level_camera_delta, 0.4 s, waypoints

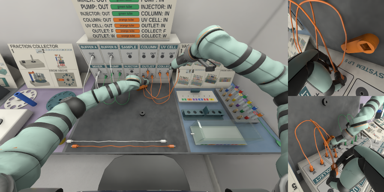R 171 291 427, 28 65 71, -92 40 0, 4, tips 15 27 91, 15 49 91, 6 38 52. L -4 467 538, -14 31 94, -90 -43 1, 0, tips 16 -32 88, 15 -49 91, 6 -36 58. Base. Head 0 46. Camera 1391, 0 78 62, 100 0 0

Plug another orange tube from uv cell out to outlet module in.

R500501501500500500496t500507497i501493496m500500500 L496501509500500500500t500491496i502511495m500500495 B500500500
